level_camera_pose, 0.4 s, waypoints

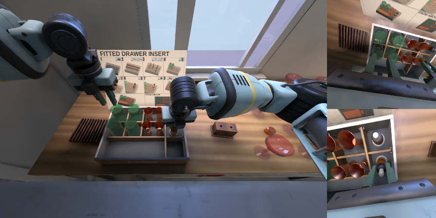R 50 403 229, -1 99 15, 100 0 9, 25. L -200 296 266, 1 100 1, 100 -1 1, 30. Base. Head 0 52. Camera 495, 0 79 62, 100 0 0
R512601307499599515600500509025 L450574316501600501600499501030 B500500500 E500500

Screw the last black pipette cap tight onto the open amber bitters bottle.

R512602308499599514577491563001
